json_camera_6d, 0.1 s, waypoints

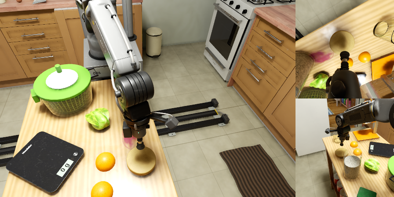R -21 141 555, 5 82 56, 2 56 -83, 40. Camera 587, 1 -70 -71
{"arm": {"position": [-0.021, 0.141, 0.555], "rotation": [0.998, -0.057, -0.011, 0.023, 0.562, -0.827], "gripper": 0.040}}

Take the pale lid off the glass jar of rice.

{"arm": {"position": [-0.023, 0.120, 0.539], "rotation": [0.995, -0.094, -0.034, 0.012, 0.450, -0.893], "gripper": 0.040}}
